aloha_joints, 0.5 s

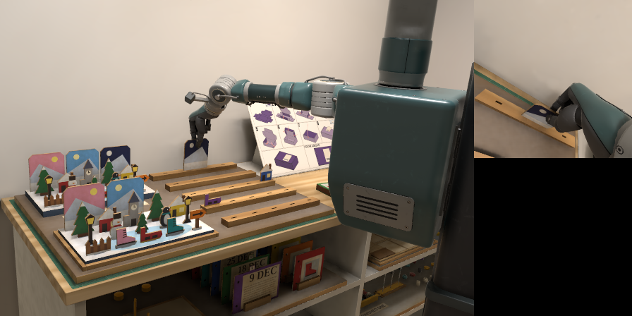R joints 86 45 -88 53 -117 54 -140, 753 -399 922, 7 -2 -100, 92 -39 7, 0, tips 15 39 125, 16 54 126, 7 43 73, -10 41 65, -21 39 59. Torso joints 639. Base. Camera -129 763 1280, 51 -82 -27, -84 -54 6
[1.507, 0.781, -1.536, 0.925, -2.035, 0.935, -2.446, 0.00, 0.015, 0.039, 0.125, 0.016, 0.054, 0.126, 0.007, 0.043, 0.073, -0.010, 0.041, 0.065, -0.021, 0.039, 0.059, 0.639, 0.000, 0.000, 0.000]

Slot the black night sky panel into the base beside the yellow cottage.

[1.543, 0.794, -1.532, 0.965, -2.036, 0.982, -2.436, 0.00, 0.016, 0.050, 0.120, 0.018, 0.042, 0.121, 0.007, 0.043, 0.068, -0.010, 0.041, 0.061, -0.021, 0.040, 0.054, 0.639, 0.000, 0.000, 0.000]
